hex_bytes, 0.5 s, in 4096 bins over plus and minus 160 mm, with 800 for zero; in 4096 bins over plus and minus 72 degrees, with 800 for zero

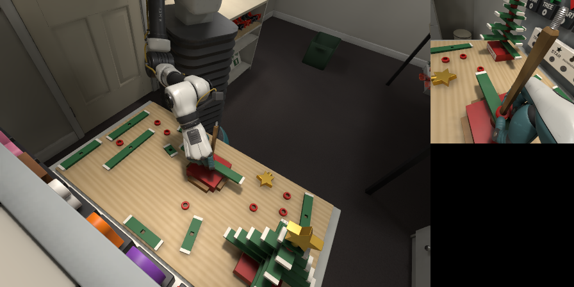R 47 553 389, 36 93 7, 20 0 -98, 10, tips 16 29 107, 18 63 109, 7 45 63, -10 43 56, -22 42 51. Base. Camera 637, 8 77 64, 99 -11 0

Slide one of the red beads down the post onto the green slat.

7F17FD820800800800F417F67C481D7EB85A830800800800800800800800800800800800800
